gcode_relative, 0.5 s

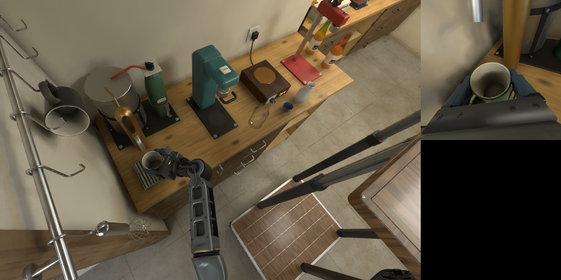R 633 -692 1010, 52 -70 -48, -80 -60 0, 79. Camera 626 -390 1749, -29 -32 -90, -83 55 8

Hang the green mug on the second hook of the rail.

G91 G1 X-35.1 Y45.9 Z68.9 A7.0 B-1.8 C3.1 S69.4
